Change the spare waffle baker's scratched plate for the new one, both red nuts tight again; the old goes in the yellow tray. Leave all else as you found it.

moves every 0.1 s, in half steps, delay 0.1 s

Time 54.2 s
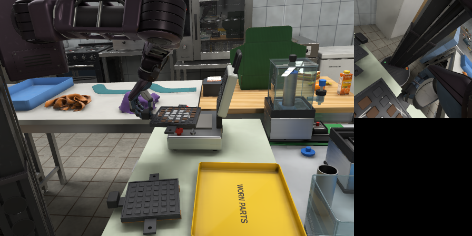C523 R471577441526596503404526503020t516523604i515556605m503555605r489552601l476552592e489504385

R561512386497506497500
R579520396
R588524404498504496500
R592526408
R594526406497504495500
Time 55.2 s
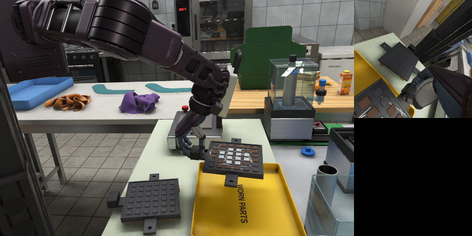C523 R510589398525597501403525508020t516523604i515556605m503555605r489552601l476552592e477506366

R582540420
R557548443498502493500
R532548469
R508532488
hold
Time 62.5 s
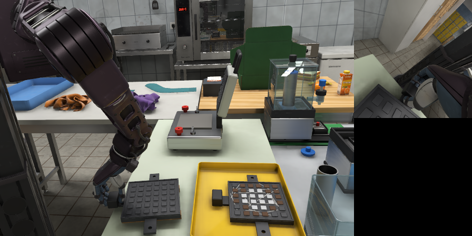C523 R452609386510599500401510498025t513521604i517558606m503558606r489557602l477559592e461510353

Rt500501500i500499500r500494500l500494500
Rt501518495i500490497m500495498r500498499
Rt503534485i500481493m501490496r501494498
Rt506543475i499476490m501487495r501492497
R499496502499500492500r501493498
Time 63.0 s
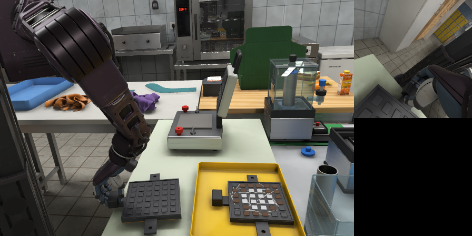C523 R452609386512599500401512498020t514523604i521555605m504556605r490556602l477553592e461510353

R497490500499500483500t506542475i497476490m500486495l500499500
R496480502500500479500
R495472503501500480500m500487495l500499500
R497464503t505544474
R499462502
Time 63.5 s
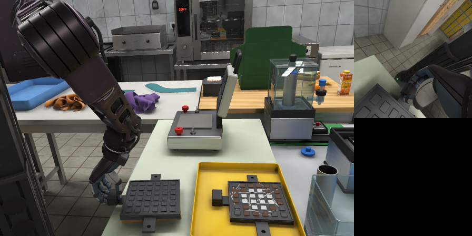C523 R452604386523597501403523498021t515522605i521555605m504555605r490554602l477552592e455506349

R500468503
hold
hold
hold
R499496502
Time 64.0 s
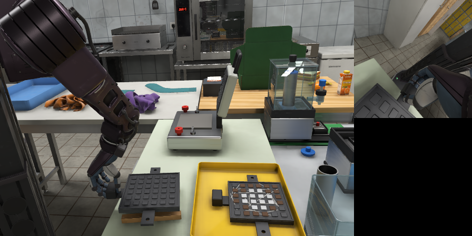C523 R452602386523597501403523498021t515522605i521555605m504555605r490554602l477552592e453504348

R497496503500500494500
Ri496476490m500488496
hold
hold
hold
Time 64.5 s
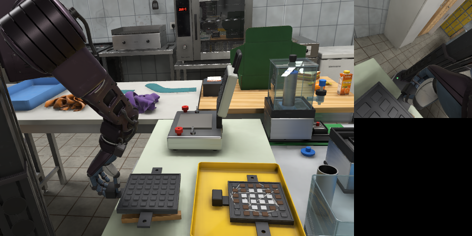C523 R452602386524597501403524498020t516522605i515556605m503555605r490552601l477552592e453504348

Rt503543474i501475489m501489495r500498500
Rr500499500
hold
hold
hold
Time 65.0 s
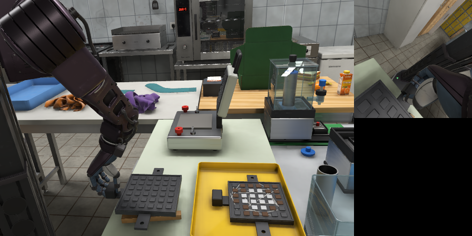C523 R452602386524597501403524498020t516522605i517556605m504555605r490553602l477552592e453504348

hold
R502478504
R502460513
R509446542500500497500
R514446573498500499500
R523450599
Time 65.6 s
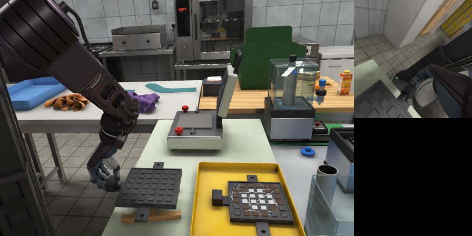C523 R453595390523597501403523498020t516522605i517556605m504555605r490552602l477552592e453504348

R527454613498500496500
R527460618
R527464618
R525470622
R525476622500502497500
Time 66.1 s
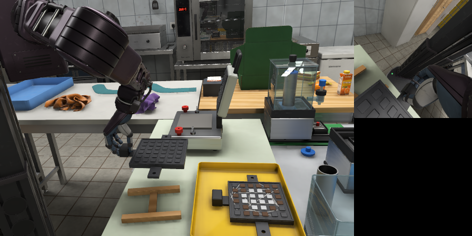C523 R459586416523597500403523498020t516523605i517556605m504555605r490553602l477552592e473512363

R523484623e581524609
R523488623e573516615
R522494625e566502623
R522496625e555498624
R522496622e542498620
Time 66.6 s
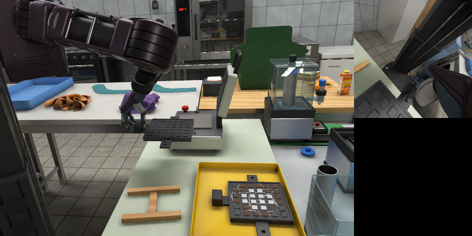C523 R465584445522597499403522498020t516523605i517556605m504555605r490553602l477552592e490516391

R522496622e532490622
R521494623e523486620
R522496622e512494618
R533500615e502502605
R546506600e497492598
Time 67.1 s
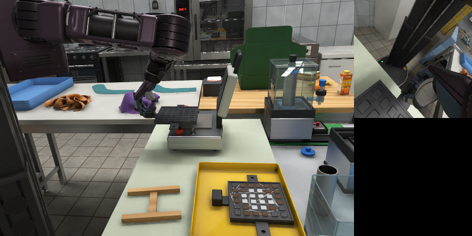C523 R472584477522598499402522498020t516523605i517556605m504555605r490553602l477552592e495515419

R556512564e496492563
R557514528e498494530
R548512502
R532508493
R517502496
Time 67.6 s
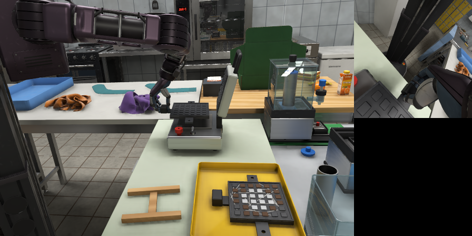C523 R483588485522598500402522498020t515523605i518556605m504555605r490553602l477552592e494516428

R506500500
hold
R499496502501500493500
hold
hold
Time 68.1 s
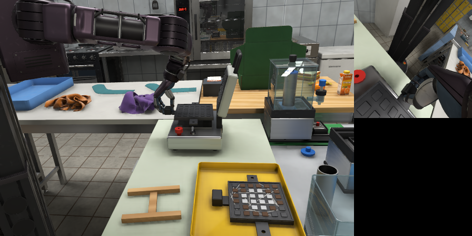C523 R485588485523597500403523499020t515523605i518556605m504555605r490553602l477552592e494516427

R497494500500500494500
hold
hold
hold
hold
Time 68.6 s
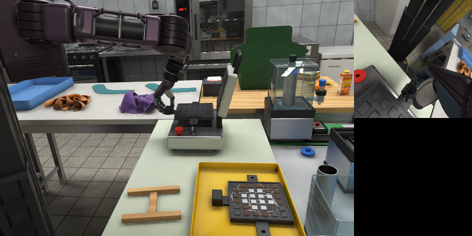C523 R485588485524597500403524499020t515523605i518556605m504555605r490553602l477552592e494516427

hold
R496496499
R496496499500500494500
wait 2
R496496502500504494500
R496498502500506494500
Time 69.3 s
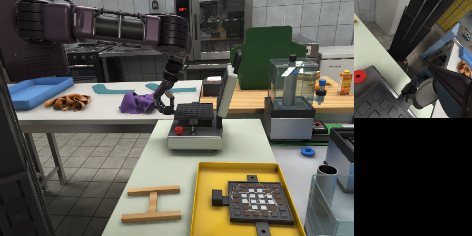C523 R485588485525597500403525499020t515523605i518556605m504555605r490553602l477552592e494515427

R496498502501506496500
R497498500501506496500
hold
hold
hold
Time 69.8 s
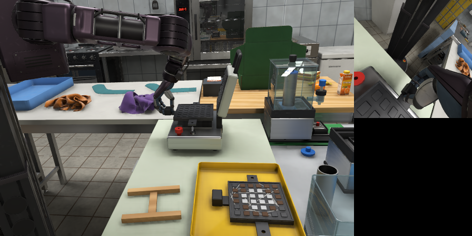C523 R485589485525597499403525503020t515523605i518556605m504555605r490553602l477552592e494516426

hold
hold
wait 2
R496498502
R497500503
R497508503
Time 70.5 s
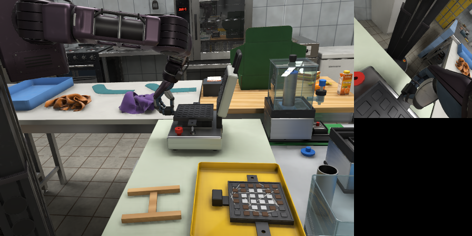C523 R485589485525597499403525503020t515523605i518556605m504555605r490553602l477552592e494516426

R497514500
R497518500
R497518500500500497500
R497518500501500498500
R497518500
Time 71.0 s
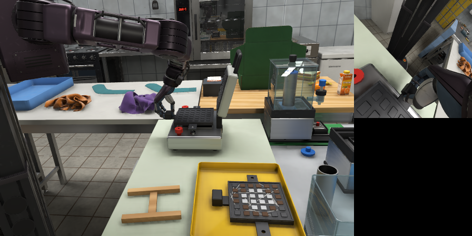C523 R485595485524597500403524503020t515523605i518556605m504555605r490553602l477552592e493519427

hold
R496502502500500497500
hold
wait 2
R499500502500500500500t502535483i499481492m500491496r500498499
R499500502500498500500t500513496i500493498m500497499r500499500
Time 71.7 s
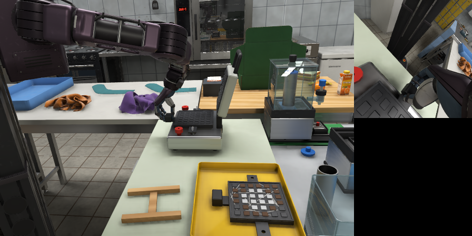C523 R485596485523597500403523503020t515523605i517556605m504555605r490553602l477552592e493521427

Rt500499500i500501500m500501500r500501500l500501500
R497500500t500497499i501503500m500503500r500503500l500504500
Rt500496499i500505500m500506500r500506500l500506500
R497498500498498499500t499492499i500509500m500509500r500508500l500510500
R497486500t498494500i500507501m500505501l500509500
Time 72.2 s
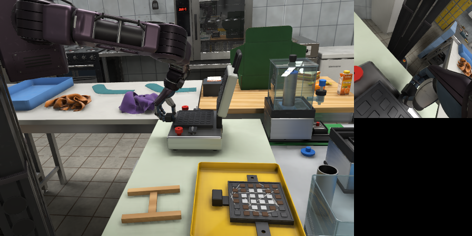C523 R485596485523597500403523502029t515518604i518560605m504559605r490557602l477557592e493521427

R497474500500500500500t498498501i500501501r500504500
R498456499m499499500e508470491
R498444499t499502500
R498444499500502500500
R497456500t500501500
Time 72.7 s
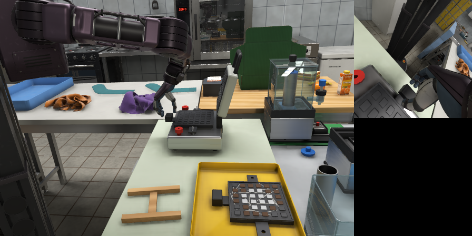C523 R485586484523597501403523503035t513515604i517563606m503563605r490563602l477564592e494515425

R497474500
hold
hold
hold
Ri500502500
Rt500494501i501508501m500504501r500496499l500499500
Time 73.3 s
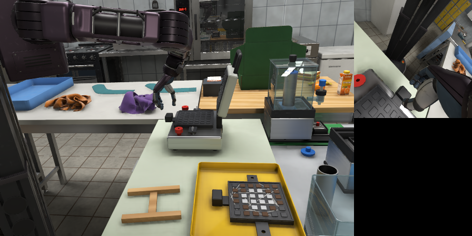C523 R485583484523597500403523503035t513516605i518563606m503563605r490563602l477564592e495513425

Rt500485501i501517501m501513502r501482490l502487497
Rt500478499i502520500m502522501r501472473l505471484
R499498502t500479498i502518498m502522500r502476460l505471469
Ri501511497m501515498r501489466l502482465
Rr500498483l501495474
